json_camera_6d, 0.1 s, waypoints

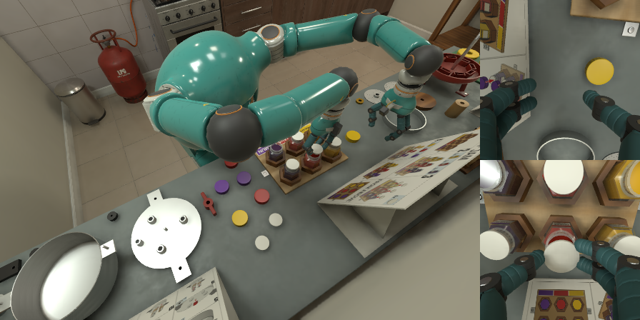R 240 -39 685, 5 57 82, 82 -49 29, 32, tips 0 -25 145, 12 24 147, -12 25 147. L 470 -102 719, 8 60 80, -52 -66 54, 52, tips 0 35 145, 12 -34 146, -12 -34 147. Base. Camera 1464, -6 -57 -82
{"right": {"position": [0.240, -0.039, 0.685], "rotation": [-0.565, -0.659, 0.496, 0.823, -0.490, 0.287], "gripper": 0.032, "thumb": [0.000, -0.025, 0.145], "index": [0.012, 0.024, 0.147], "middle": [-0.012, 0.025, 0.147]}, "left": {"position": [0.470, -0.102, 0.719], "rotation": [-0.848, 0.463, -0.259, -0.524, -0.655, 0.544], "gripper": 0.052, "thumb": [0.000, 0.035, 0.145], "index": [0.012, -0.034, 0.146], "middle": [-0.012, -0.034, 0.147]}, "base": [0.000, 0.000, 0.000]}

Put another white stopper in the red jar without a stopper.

{"right": {"position": [0.240, -0.036, 0.689], "rotation": [-0.564, -0.657, 0.499, 0.824, -0.486, 0.292], "gripper": 0.019, "thumb": [0.000, -0.008, 0.138], "index": [0.012, 0.010, 0.143], "middle": [-0.012, 0.010, 0.143]}, "left": {"position": [0.469, -0.102, 0.720], "rotation": [-0.848, 0.463, -0.259, -0.524, -0.655, 0.544], "gripper": 0.053, "thumb": [0.000, 0.035, 0.145], "index": [0.012, -0.035, 0.147], "middle": [-0.012, -0.034, 0.147]}, "base": [-0.001, 0.000, 0.000]}
